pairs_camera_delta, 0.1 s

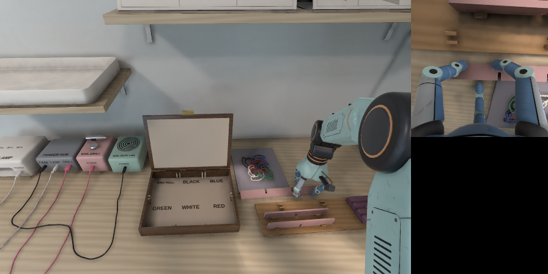R 361 193 723, 1 81 59, -92 -23 32, 52, tips 0 -34 146, 30 17 146, -30 17 147. Base. Head -8 40. Camera 1407, 0 -77 -64

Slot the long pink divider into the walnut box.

position x=+0 y=+1 z=+1 rotation rx=+0.2 ry=+0.0 rz=+0.0 thumb thumb_x=+0 thumb_y=+0 thumb_z=+1 index index_x=-2 index_y=+1 index_z=+0 middle middle_x=+0 middle_y=+0 middle_z=+0 | base forward=+0 left=+0 turn_left=+0.0 | head pan=+0.0 tilt=-0.1
